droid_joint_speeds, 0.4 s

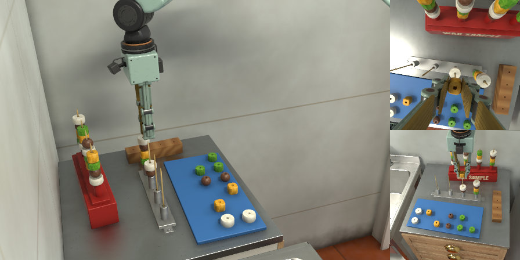R joints -57 46 81 0 54 -33, 518 749 1115, -1 -2 -100, 100 1 -1, 28. Torso joints 255. Camera -581 931 1689, 85 -25 -47, -30 -95 -3

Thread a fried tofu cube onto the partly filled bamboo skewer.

[-0.01, 0.10, 0.03, -0.01, -0.13, 0.01, 0.87, 0.000]
